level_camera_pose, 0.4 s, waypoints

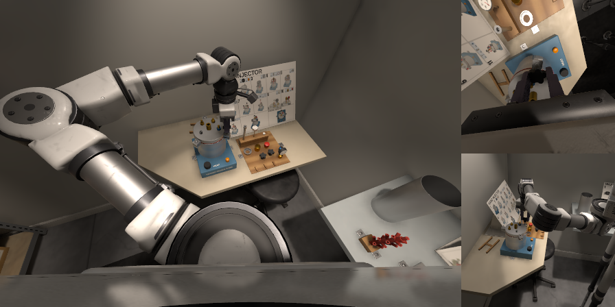R -16 418 421, 0 100 0, 9 0 -100, 30. Base. Head -1 55. Camera 622, 0 82 57, 100 0 0
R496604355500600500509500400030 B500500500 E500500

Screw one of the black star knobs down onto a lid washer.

R496607355500600500509500400000
